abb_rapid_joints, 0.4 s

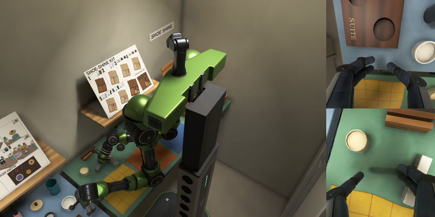R joints -48 12 87 -154 64 -69, 448 206 882, 34 8 -94, 26 -97 1, 76, tips 0 -47 145, 12 46 146, -12 46 147. L joints 64 -13 127 36 -95 118, 276 477 940, 0 5 -100, 99 -12 -1, 27, tips 0 23 145, 12 -21 146, -12 -22 147. Torso joints 693. Base. Camera -427 843 2240, 41 -64 -66, -84 -54 0
T_ROB_R: MoveAbsJ [-47.7,12.2,86.8,-154.1,63.6,-69.1], vmax, fine, tool0;
T_ROB_R: g_MoveTo 75.6;
T_ROB_R: Set_thumb [0.0,-46.9,145.4];
T_ROB_R: Set_index [11.5,45.8,146.1];
T_ROB_R: Set_middle [-11.5,45.9,146.5];
T_ROB_L: MoveAbsJ [63.8,-12.7,126.5,36.4,-95.0,117.7], vmax, fine, tool0;
T_ROB_L: g_MoveTo 27.4;
T_ROB_L: Set_thumb [0.0,22.9,145.3];
T_ROB_L: Set_index [11.5,-21.2,146.0];
T_ROB_L: Set_middle [-11.5,-21.9,146.6];
Set_torso [693.3];
Set_base [0.0,0.0,0.0];

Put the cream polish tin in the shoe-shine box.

T_ROB_R: MoveAbsJ [-48.9,19.0,76.3,-152.3,60.7,-71.5], vmax, fine, tool0;
T_ROB_R: g_MoveTo 76.2;
T_ROB_R: Set_thumb [0.0,-46.7,145.4];
T_ROB_R: Set_index [11.5,46.1,146.1];
T_ROB_R: Set_middle [-11.5,46.2,146.5];
T_ROB_L: MoveAbsJ [63.9,-12.8,126.7,36.5,-95.1,117.7], vmax, fine, tool0;
T_ROB_L: g_MoveTo 27.3;
T_ROB_L: Set_thumb [0.0,22.5,145.2];
T_ROB_L: Set_index [11.5,-21.3,146.0];
T_ROB_L: Set_middle [-11.5,-21.2,146.5];
